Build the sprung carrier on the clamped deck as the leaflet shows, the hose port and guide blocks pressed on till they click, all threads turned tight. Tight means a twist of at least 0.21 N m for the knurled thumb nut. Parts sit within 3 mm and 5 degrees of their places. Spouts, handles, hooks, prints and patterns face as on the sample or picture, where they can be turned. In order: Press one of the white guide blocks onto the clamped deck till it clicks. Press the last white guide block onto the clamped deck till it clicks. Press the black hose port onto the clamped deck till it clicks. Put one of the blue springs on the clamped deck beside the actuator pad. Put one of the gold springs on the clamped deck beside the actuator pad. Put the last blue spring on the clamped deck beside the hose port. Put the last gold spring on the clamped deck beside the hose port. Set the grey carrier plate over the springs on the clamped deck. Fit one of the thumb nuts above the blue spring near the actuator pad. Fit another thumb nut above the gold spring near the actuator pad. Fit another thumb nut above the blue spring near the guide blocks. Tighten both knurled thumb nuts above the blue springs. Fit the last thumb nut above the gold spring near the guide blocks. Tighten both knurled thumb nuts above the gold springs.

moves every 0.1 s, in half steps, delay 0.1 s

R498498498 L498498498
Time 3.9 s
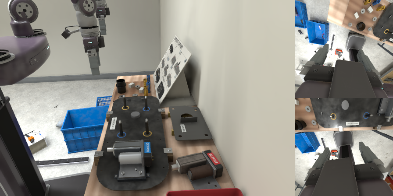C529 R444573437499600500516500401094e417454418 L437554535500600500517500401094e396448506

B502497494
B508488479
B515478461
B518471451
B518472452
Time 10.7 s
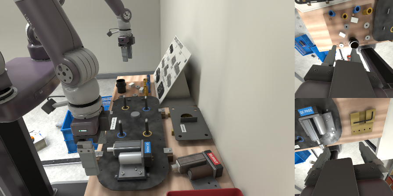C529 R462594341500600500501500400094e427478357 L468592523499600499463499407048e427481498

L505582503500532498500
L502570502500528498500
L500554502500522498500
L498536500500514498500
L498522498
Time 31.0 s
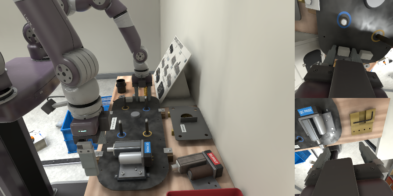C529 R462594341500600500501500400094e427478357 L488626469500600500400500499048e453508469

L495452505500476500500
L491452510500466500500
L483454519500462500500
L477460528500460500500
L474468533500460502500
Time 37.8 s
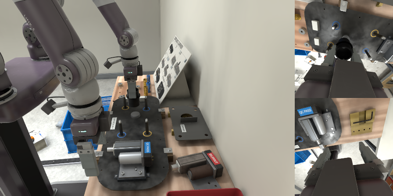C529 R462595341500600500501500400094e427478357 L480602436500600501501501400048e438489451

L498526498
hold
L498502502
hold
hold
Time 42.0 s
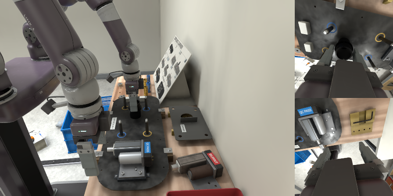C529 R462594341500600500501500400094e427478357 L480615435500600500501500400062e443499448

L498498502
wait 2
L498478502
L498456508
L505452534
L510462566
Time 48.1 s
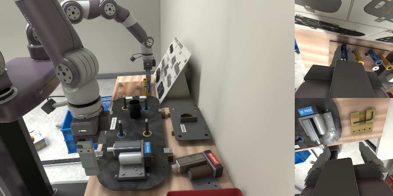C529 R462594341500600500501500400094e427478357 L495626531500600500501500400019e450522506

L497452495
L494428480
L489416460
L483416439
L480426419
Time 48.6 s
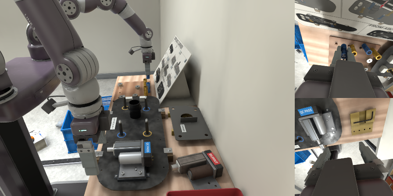C529 R462594342500600500501500400094e427478357 L495615528501600500501500400019e447509502

L478442407
L476456400
L475466394
L474474391
L472482391
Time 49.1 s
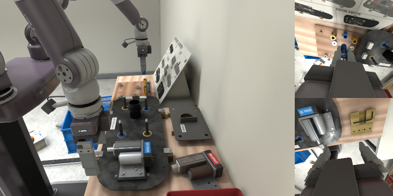C529 R462594341500600500501500400094e427478357 L489598501501600501501501400019e441492487

L472486391
L474490391
L474494389
L472498389
L474498391
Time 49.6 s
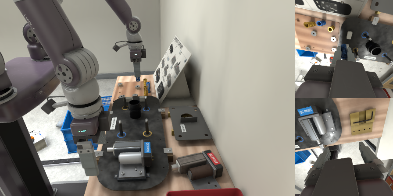C529 R462594341500600500501500400094e427478357 L483595475501600501501501400019e436485471

L474500391
L474500389
L474500389
L474500391
L474500391
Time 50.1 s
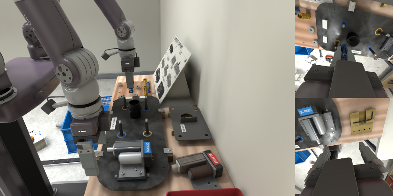C529 R462595341500600500501500400094e427478357 L476595442500600501501501400019e433484455

L474502391
L475504396
L478504400
L480504415
L484506437
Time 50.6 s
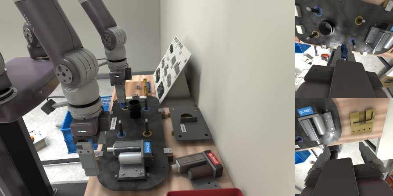C529 R462595341500600500501500400094e427478357 L470596413501600501501501400019e429488439

L489510460
L494512480
L497506493
hold
hold
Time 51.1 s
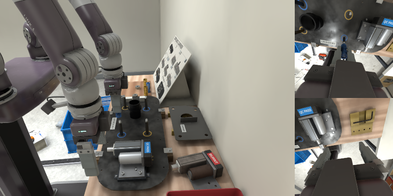C529 R462595341500600500501500400094e427478357 L468598403500600500501500400019e429491433

hold
hold
hold
hold
hold
hold
L497500503
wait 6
L500512502
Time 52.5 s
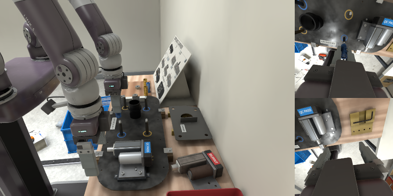C529 R462595341500600500501500400094e427478357 L468599403500600500501500400019e429491433

L502526500
L502530500500500500500
L500532502
L498538502500500500500
L498546502
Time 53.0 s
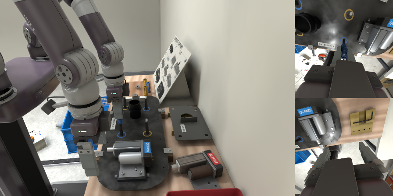C529 R462595341500600500501500400094e427478357 L468606403500600500501500400019e431495431

L498552502
L498550502
Re500500500 L498538502e515524487
L498524502
L497512503
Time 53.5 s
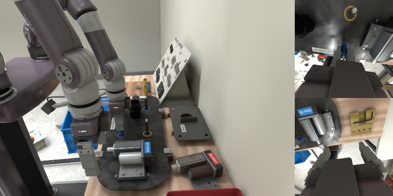C529 R462595341500600500501500400094e427478357 L468619403500600500501500400019e436504428

hold
hold
hold
L500498500500500500515
hold
L498498502
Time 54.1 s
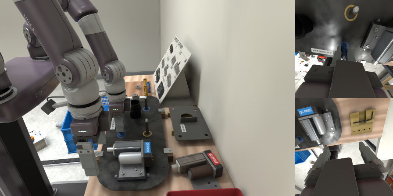C529 R462595341500600500501500400094e427478357 L468620403500600500501500400024e436505428

hold
hold
hold
L498480502
L500456502
L499430504
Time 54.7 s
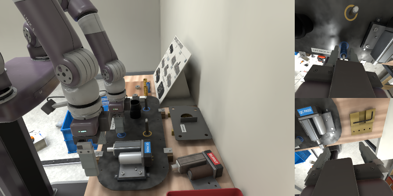C529 R462595341500600500501500400094e427478357 L468619403500600500501500400034e436504428

L499418514
L507440549
L515470586
L519490605
L520496609
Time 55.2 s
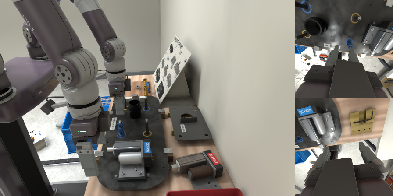C529 R462595341500600500501500400094e427478357 L469604410500600500501500400034e433492437

L520500609
L520500609
L518500609
L518500609
L520498609
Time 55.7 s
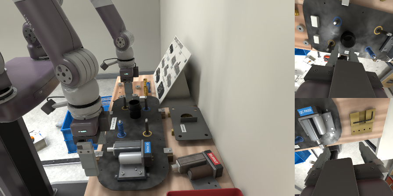C529 R462595341500600500501500400094e427478357 L476603441500600499501499400034e437489453

L520498609
L520500609
L520500609
L520498609
L520498609
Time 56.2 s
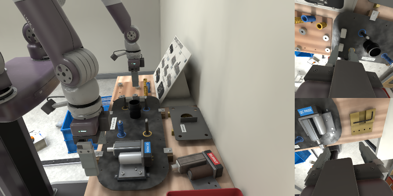C529 R462595341500600500501500400094e427478357 L481603467500600499501499400034e440489470

L521500607
L521500607
L520500609502502498500
L521502607
L518506601
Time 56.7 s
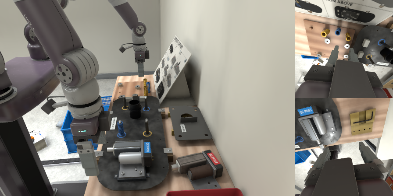C529 R462594341500600500501500400094e427478357 L487603499500600499500499400034e442493487

L516514590
L510532556
L503546523
L499540504
L498526500
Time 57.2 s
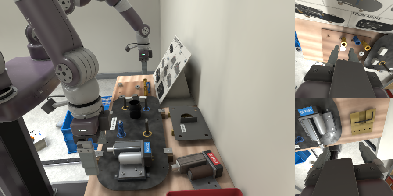C529 R462594342500600500501500400094e427478357 L491610517500600500500500400034e446503497

hold
L498502500
hold
hold
hold
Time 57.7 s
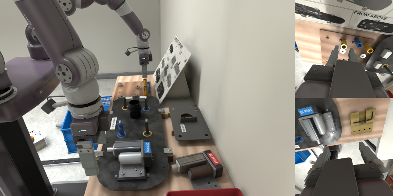C529 R462594341500600500501500400094e427478357 L491613517500600500500500400034e447505498

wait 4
L498516500498498500500
L498534500
L498542500
L498538500
L498534500
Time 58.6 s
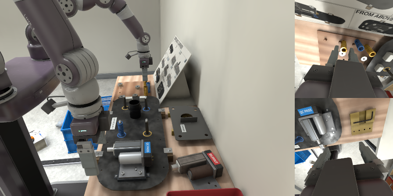C529 R462594341500600500501500400094e427478357 L491620517500600499501499400034e448510499

L498528500
L498516500
hold
hold
hold
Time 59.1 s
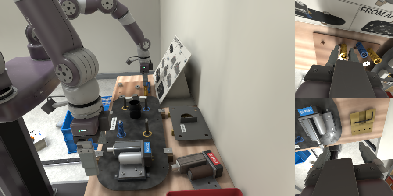C529 R462594341500600500501500400094e427478357 L491626517500600499501499400034e450515499

L498498500500500500466
hold
hold
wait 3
L498478500
L499454496
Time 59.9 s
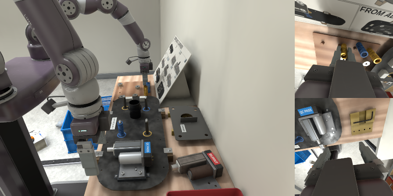C529 R462594341500600500501500400094e427478357 L491626517500600499501499400021e450515499

L498430483
L497416467500500500500
L498414444
L499422424
L499438407
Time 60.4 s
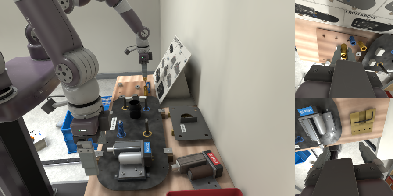C529 R462594341500600500501500400094e427478357 L491608510501600500501500400021e445500493

L500452400
L499466395
L498474393
L498482391
L501488389
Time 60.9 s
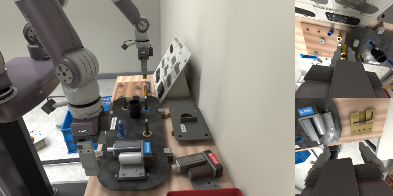C529 R462595341500600500501500400094e427478357 L491596483500600500501500400021e441490477

L501492387
L501496387
L501498389
L499498389
L499500389
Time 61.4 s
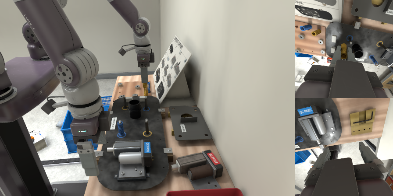C529 R462595341500600500501500400094e427478357 L492595456500600500501500400021e441490461

L501502389500500500500
L501500389
L501500389
L500502393
L500504402
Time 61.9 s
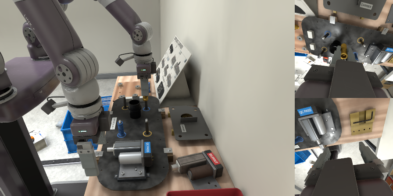C529 R462595341500600500501500400094e427478357 L493595423500600501501501400021e441495445

L500506418
L500508436
L499510461
L498510483
L497506495
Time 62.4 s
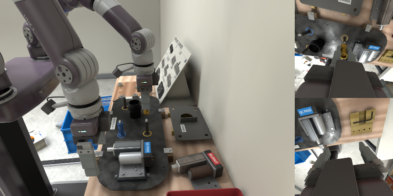C529 R462595341500600500501500400094e427478357 L493597404500600501501501400021e442503434

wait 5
L498498502
hold
hold
hold
hold
L499498504
hold
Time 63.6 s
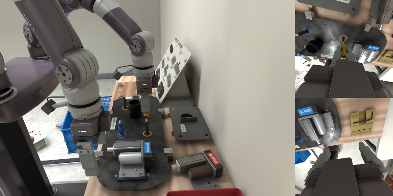C529 R462595341500600500501500400094e427478357 L493598403500600501501500400021e442504433

L497498503
hold
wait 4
L497512503
L499526504
L499532504
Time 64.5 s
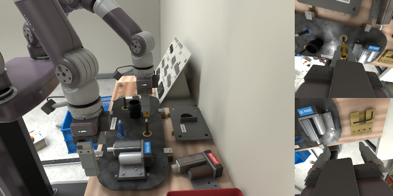C529 R462595341500600500501500400094e427478357 L493599403500600501501501400021e442505433

L497532503498500500500
L498538502
L498546502
L498550502
L498550502
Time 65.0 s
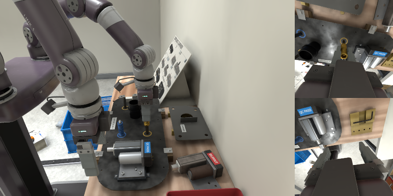C529 R462595341500600500501500400094e427478357 L493610403500600500501500400021e445511432

L500540502
L498526502
L498510502
hold
hold
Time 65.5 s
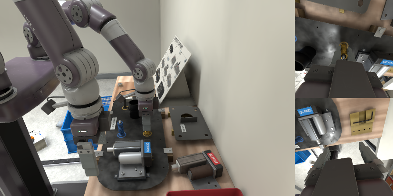C529 R462595341500600500501500400094e427478357 L493620403500600500501500400021e446518431

L500498502500500500513
hold
hold
hold
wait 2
L498476502
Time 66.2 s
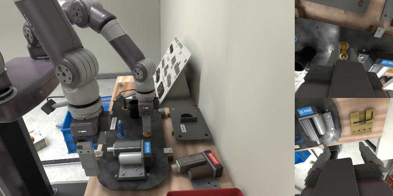C529 R462595341500600500501500400094e427478357 L493620403500600500501500400034e447518431

L498452502
L497424505
L496408516500498500500
L499424551500492500500
L500452590500486502500
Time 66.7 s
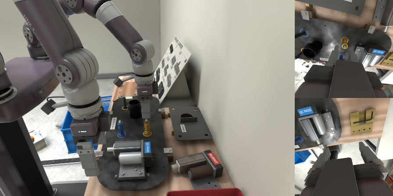C529 R462595341500600500501500400094e427478357 L493603405501600499502499400034e444507434

L501476611502484502500
L500488617502484502500
L500494617502484500500
L500498617502484500500
L499500619502484500500
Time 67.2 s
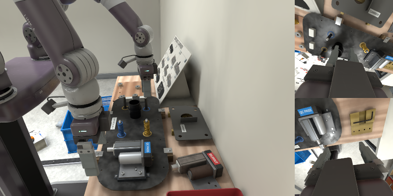C529 R462595341500600500501500400094e427478357 L494598435500600500517499401034e443496449

L499500619500484500500
L499498619500484500500
L499500619502484500500
L500500617502484500500
L500500617502484500500
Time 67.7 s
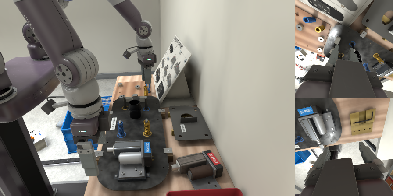C529 R462595341500600500501500400094e427478357 L494598466500600499532499405034e443493467

L500504617502484500500
L500512617502484500500
L500526609502486500500
L500538597502486500500
L501548568502488498500
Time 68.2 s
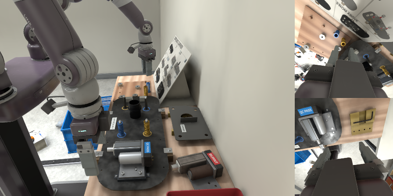C529 R462594341500600500501500400094e427478357 L495602496500600499545499411034e445496483

L499552541502490498500
L497544520
L498528508
L498512502500498500500
hold
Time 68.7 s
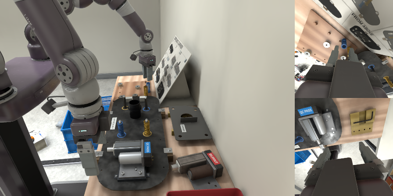C529 R462594341500600500501500400094e427478357 L495613504500600500550500413034e448505490

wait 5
L498500498
hold
L498498500
hold
hold
L498518500502500498500
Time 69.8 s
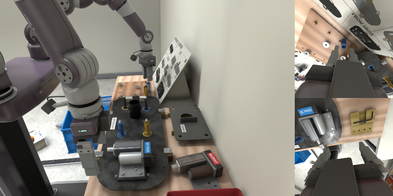C529 R462594341500600500501500400094e427478357 L495613504500600499551500414034e449505490

L500536502
L500540502
Re500500500 L500536500e517524506
L498534500
L496530499
